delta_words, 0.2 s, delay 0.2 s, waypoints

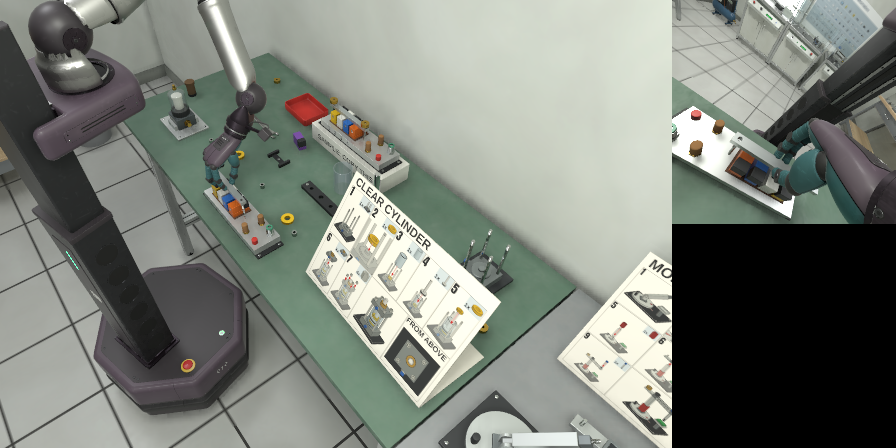R -293 909 944, -2 100 -5, -78 -4 -62, 11, tips 15 31 124, 23 56 126, 6 56 125, -10 43 56, -22 42 51. Base. Camera 1009, 0 75 66, 100 0 0

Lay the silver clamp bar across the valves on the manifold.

R left 1 down 3 tipaway 1 cw 1 close 11t503519494i498489496m500492496r500500500l500500500 B500500500
